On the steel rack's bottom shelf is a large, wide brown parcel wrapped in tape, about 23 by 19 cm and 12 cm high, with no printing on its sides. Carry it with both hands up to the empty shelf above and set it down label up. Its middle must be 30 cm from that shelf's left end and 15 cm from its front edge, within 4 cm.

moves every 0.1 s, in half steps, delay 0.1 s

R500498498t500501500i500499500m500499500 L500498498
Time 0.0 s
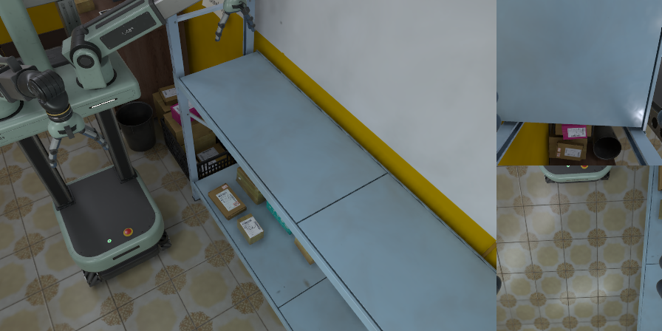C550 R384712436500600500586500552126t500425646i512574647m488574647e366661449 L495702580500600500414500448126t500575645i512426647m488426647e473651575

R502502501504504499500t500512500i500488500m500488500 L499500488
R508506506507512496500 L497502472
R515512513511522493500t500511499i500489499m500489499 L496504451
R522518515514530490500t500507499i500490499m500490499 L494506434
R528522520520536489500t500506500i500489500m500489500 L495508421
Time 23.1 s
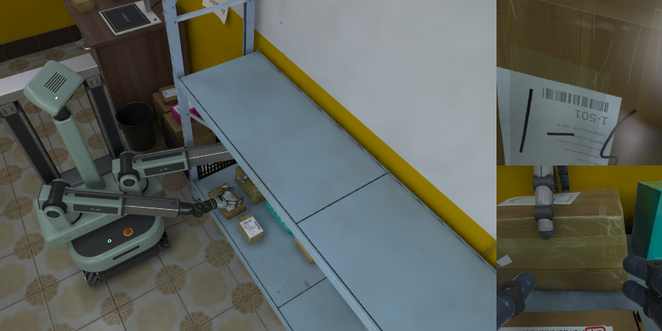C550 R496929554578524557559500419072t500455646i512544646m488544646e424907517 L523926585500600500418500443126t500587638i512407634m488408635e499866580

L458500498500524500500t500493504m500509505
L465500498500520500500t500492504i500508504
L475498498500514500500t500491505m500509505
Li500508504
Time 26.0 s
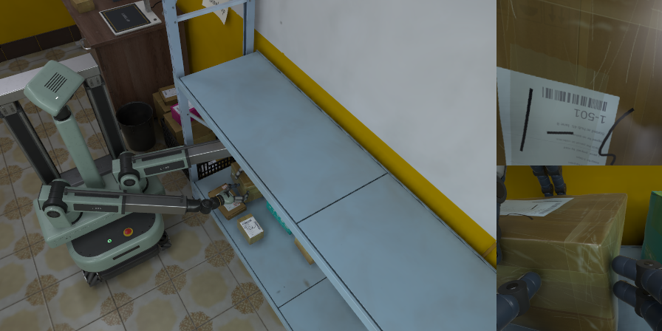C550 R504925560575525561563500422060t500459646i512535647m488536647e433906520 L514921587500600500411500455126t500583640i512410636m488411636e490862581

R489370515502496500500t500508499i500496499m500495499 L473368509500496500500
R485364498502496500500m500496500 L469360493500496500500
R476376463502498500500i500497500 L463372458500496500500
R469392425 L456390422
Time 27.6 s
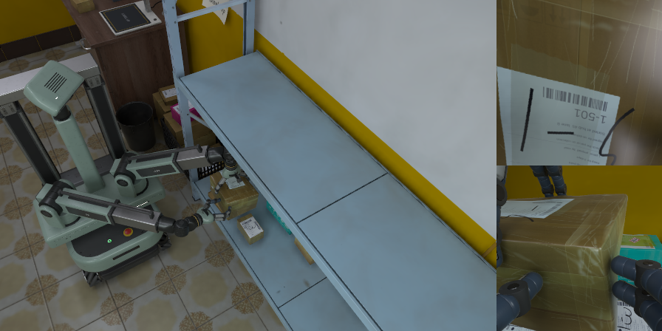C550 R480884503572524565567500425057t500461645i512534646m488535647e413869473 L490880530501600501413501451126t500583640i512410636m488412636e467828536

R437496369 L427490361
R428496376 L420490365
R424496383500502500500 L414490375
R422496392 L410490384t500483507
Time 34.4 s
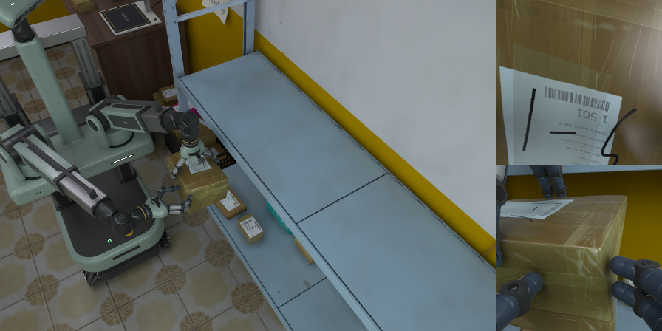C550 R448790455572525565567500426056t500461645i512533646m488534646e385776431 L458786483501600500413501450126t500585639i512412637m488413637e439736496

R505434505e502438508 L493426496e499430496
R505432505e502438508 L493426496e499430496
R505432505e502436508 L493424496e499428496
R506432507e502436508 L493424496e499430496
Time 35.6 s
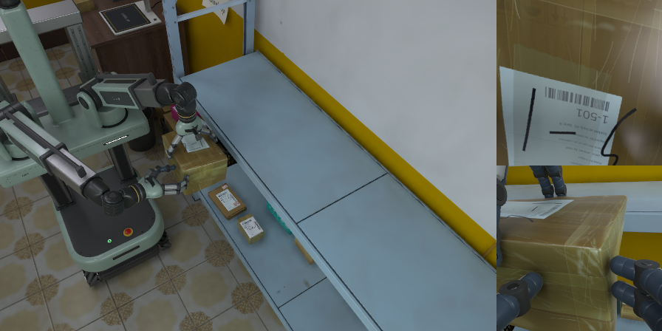C550 R448760455572525565568500426056t500461645i512533646m488534646e385747431 L458756482501600500413501450126t500585639i512412637m488413637e439707496

R506432507e502436508 L493426496e499430496
R505434505e502438508 L493428496e499432496
R505432505e502438508 L493426496e499430496
R503434505e502438508 L492426494e499430496
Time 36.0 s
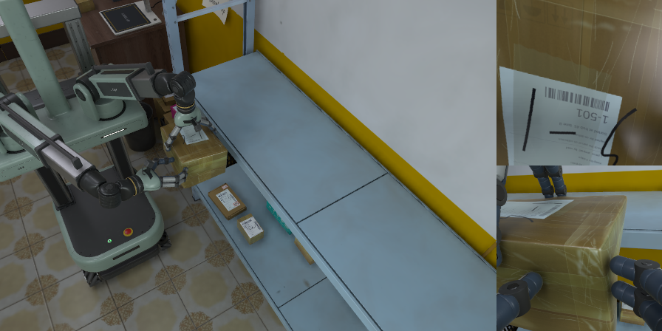C550 R448750455571525565568500426056t500461645i512533646m488534646e385737431 L458746483501600500413501450126t500585639i512412637m488413637e439697496

R503434505e502438508 L492426494t500483507i500520509m500520508e499430496
R503438505e502442508 L493430496e499434496
R505446505e502448508 L493438496e497440497
R506456507e502458508 L493450496e498452499
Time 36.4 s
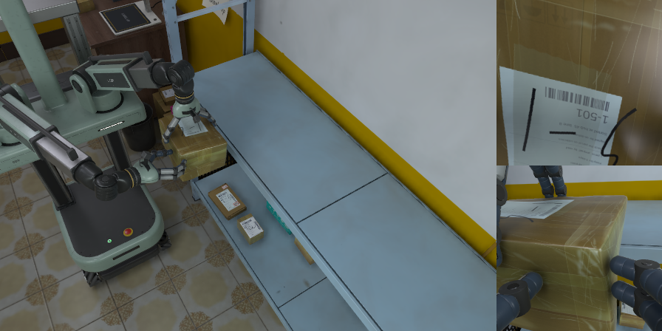C550 R448740455572525565567500426056t500461645i512533646m488534646e385727431 L458736482501600500413501450126t500585639i512412637m488413637e439687496

R505468505 L493460496
R505480505e502484508 Le497476497
hold
hold
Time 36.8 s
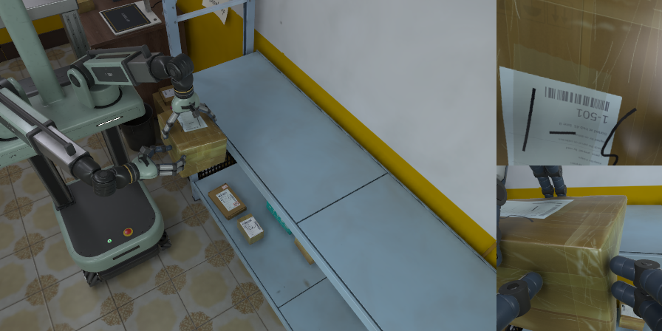C550 R448736455572525565568500426056t500461645i512533646m488534646e385721431 L458732482501600500413501450126t500585639i512412637m488413637e438681496

hold
hold
R515496521 L504488509
R528496538 L517488527
R544496563 L533488552
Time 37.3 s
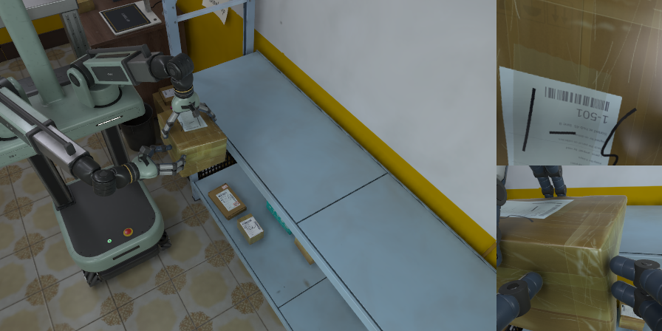C550 R448736455572525565568500426056t500461645i512533646m488534646e385721431 L458732483501600500413501450126t500585639i512412637m488413637e439681496

R557496581 L546490571
R569496598 L559490589
R579496612 L568490601
R585496621 L574490609
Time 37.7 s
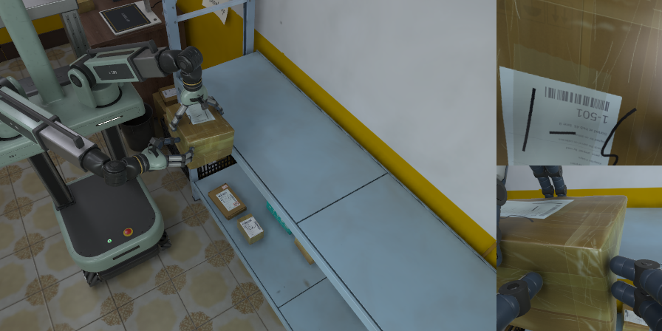C550 R455736465572525565567500426056t500461645i512533646m488534646e391721439 L465732493500600500413500450126t500585639i512412637m488413637e445681504

R588496625 L578490615
R589496626 L578490617
R589498626 L578490617
R588498625 L578490615
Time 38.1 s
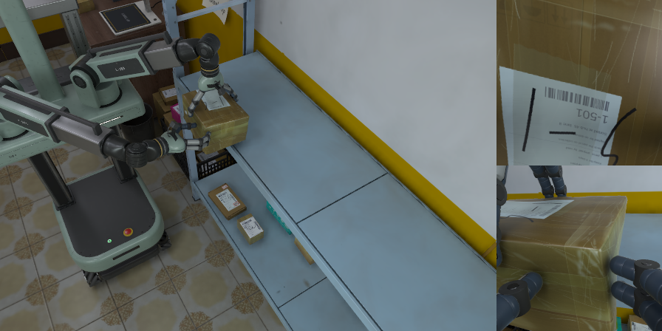C550 R468736483571525565568500426056t500461645i512533646m488534646e402721454 L478732511500600500413500450126t500585639i512412637m488413637e455680518

R585500621 L575492611
R580500614 L569492605
R574502608 L565494597
R568504599 L558496587
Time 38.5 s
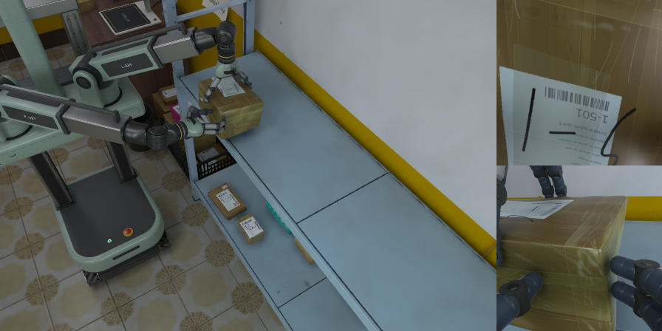C550 R481736501571525565568500426056t500461645i512533646m488534646e413721469 L490732529500600500413500450126t500585639i512412637m488413637e467680533

R563506588 L552498578
R554512575 L543504566
R544520561 L534512553
R532528546 L521520536
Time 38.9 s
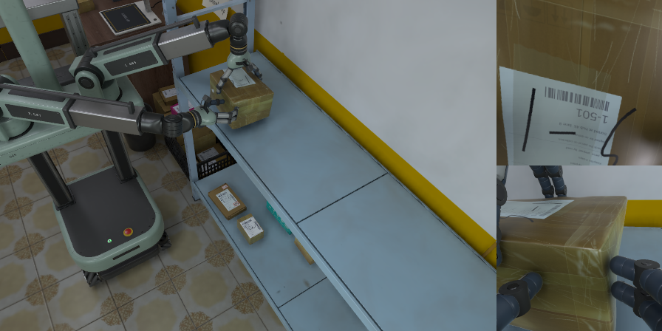C550 R491737515572525565567500426056t500461645i512533646m488534646e422722480 L500733542500600500413500450126t500585639i512412637m488413637e476681544

R522534532 L513526521
R515530521 L505522511
R512524516 L501516506
R509514510 L498506500
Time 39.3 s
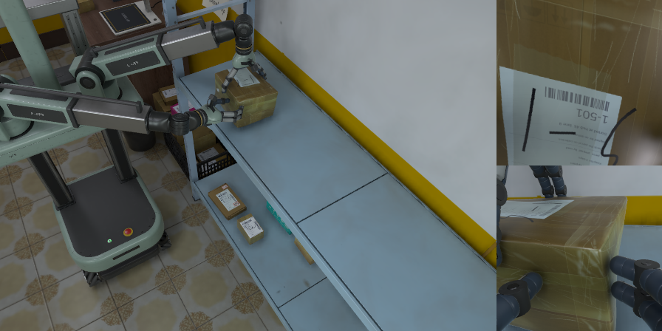C550 R494742520572525565567500426056t500461645i512533646m488534646e426726484 L504738548500600500413500450126t500585639i512412637m488413637e479685548

R506512509500502500500
hold
hold
hold
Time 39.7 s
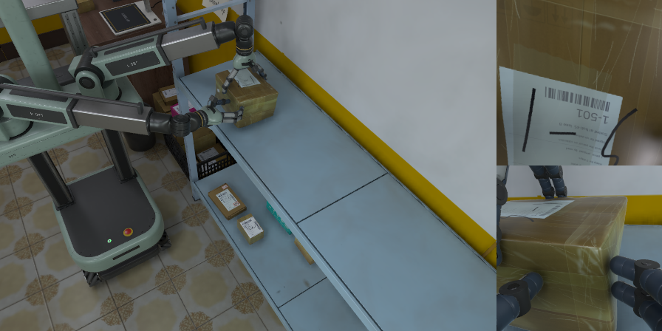C550 R495743521571524566568500426056t500461645i512533646m488534646e426728484 L504739548500600500413500450126t500585638i512412637m488413637e480685549

Lt500486506i500515507m500514507
Rt500504500i500501500m500499500 Lt500496503i500505503m500505503
Rt500497500i500507500m500506500 Lt500501499i500499499m500499499
Rt500493500i500511500m500510500 Lt500503498i500497499m500497499
Rt500492500i500511500m500510500 Lt500505496i500496498m500495498
Rt500493501i500507500 Lt500511491i500492496m500491495
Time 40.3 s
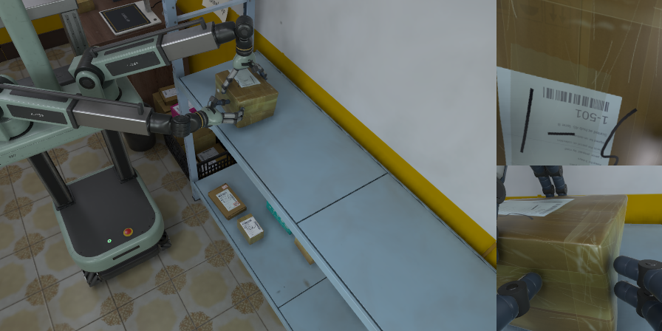C550 R495744521571524566568501426062t500459645i512538647m488539646e426728485 L504739548500600500413500450126t500587637i512408634m488409635e480686549

Rt500495501m500503500 Lt500510492i500493496m500491495
Li500494496m500492494
R500498502 L500496498
R490494494 L500486498t500502499i500501500m500502501
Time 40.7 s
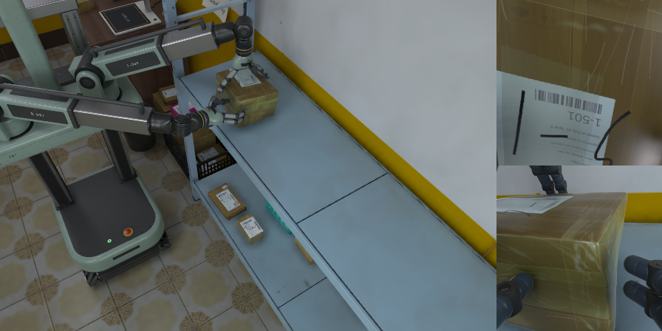C550 R495744522572524565567500426075t500452646i512545647m488545646e427728485 L504740548500600500413500451126t500597629i512399629m488398629e480686549

R480492484 L500470500i500503502
R461486468 L498450499m500501501
R447480453t500502500 L499430496
R440472439 L505416478
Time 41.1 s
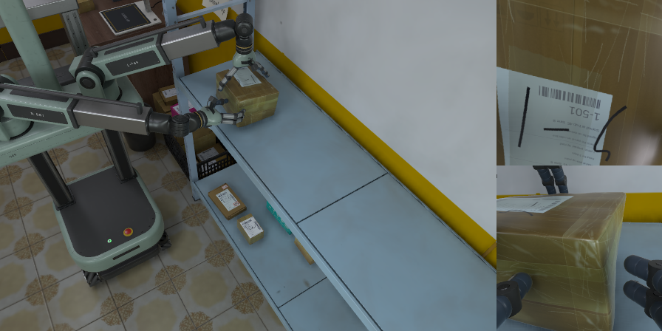C550 R493744520572524565567500426076t500452646i512545647m488545646e424728484 L504736548500600500413500451126t500599628i512401631m488401631e480683549

R439466428 L512408458500500498500
R445462427 L519414436499500496500
R453460427 L524422422
R461462433 L527434415499500496500
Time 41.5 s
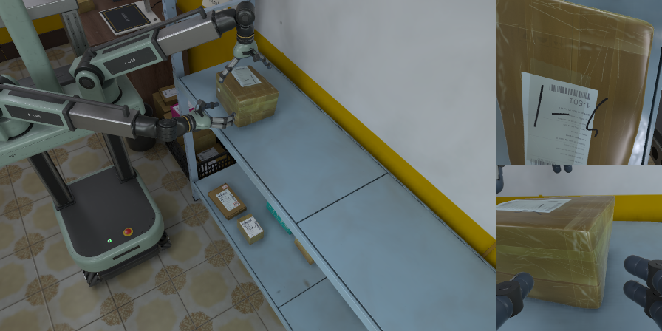C550 R484739510572524565567500426075t500453646i512545647m488545646e416724476 L505723544501600500413501451126t500599628i512401631m488401631e482672545

R467466442 L527444415499500496500
R474472451 L524452422499500494500
R480476460 L522456429
R485482473 L518462440499500496500
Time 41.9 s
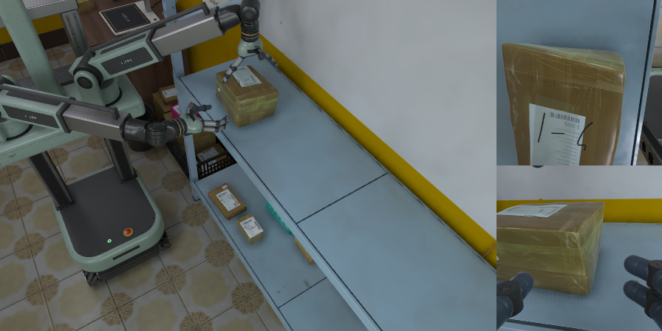C550 R479734501572524565567500426075t500453646i512545647m488545646e411720468 L510714531503600499413502451126t500599628i512401631m488401631e485664534

L516468449
L510478467
L505486480500500498500
hold
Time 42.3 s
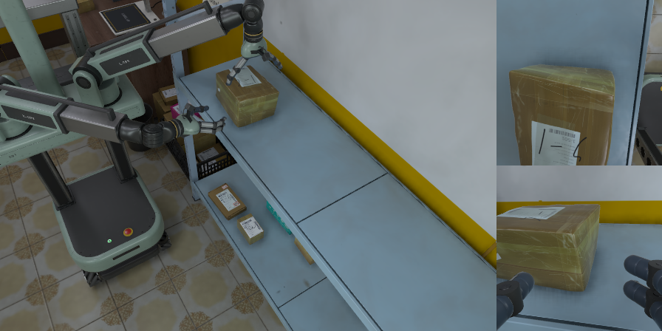C550 R477732497572524565567500426075t500453646i512545647m488545646e409718466 L513709522504600499413503451126t500599628i512401631m488401631e488659527

hold
hold
L498498499
hold
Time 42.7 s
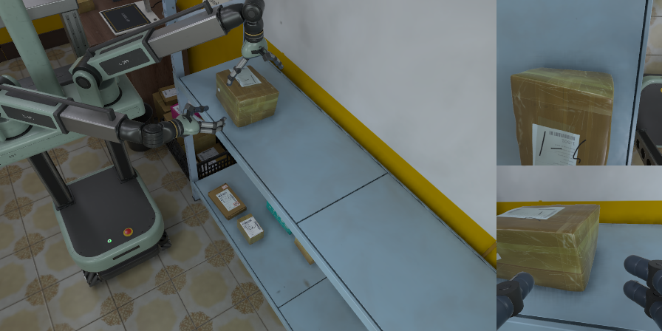C550 R477732497572524565567500426075t500453646i512545647m488545646e409718466 L513709521505600499413504451126t500599628i512401631m488401631e488659526

hold
hold
hold
hold
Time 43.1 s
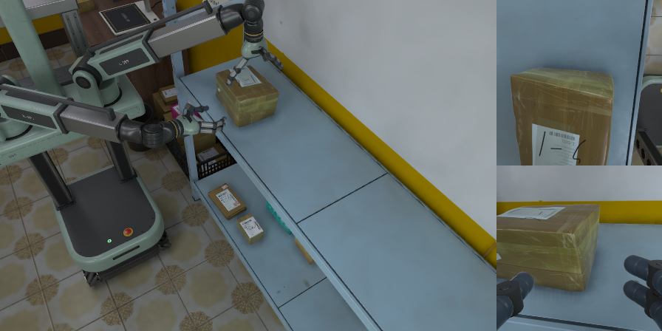C550 R477732497572524565567500426075t500453646i512545647m488545646e409718466 L513709521505600499413504451126t500599628i512401631m488401631e488659526

hold
hold
hold
hold
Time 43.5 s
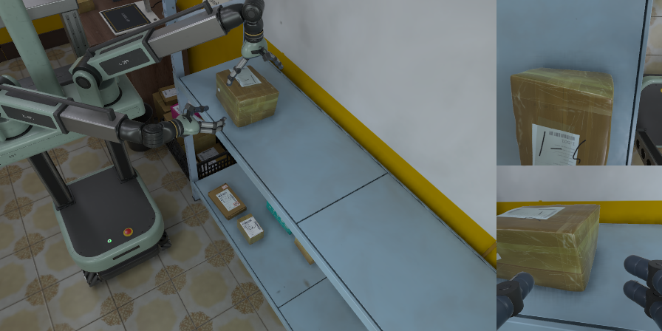C550 R477732497572524565567500426075t500453646i512545647m488545646e409718466 L513709521505600499413504451126t500599628i512401631m488401631e488659526

done
